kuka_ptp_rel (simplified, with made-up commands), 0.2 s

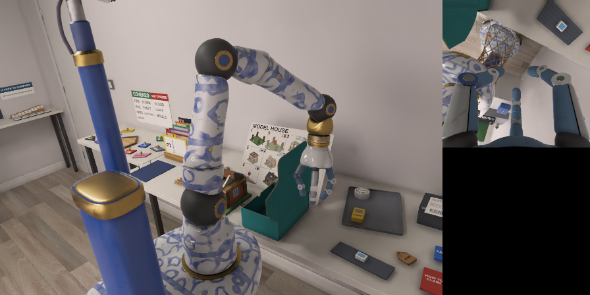R joints -6 10 -32 118 0 64 70, 349 -147 1058, -20 -1 -98, -10 -99 3, 46, tips 0 -31 147, 27 15 147, -27 16 147. Torso joints 581. Base. Camera -365 -490 1548, 67 64 -38, 66 -75 -10

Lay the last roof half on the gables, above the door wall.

PTP_REL {A1 3.81, A2 6.66, A3 0.43, A4 -0.80, A5 4.92, A6 -6.89, A7 -5.84}
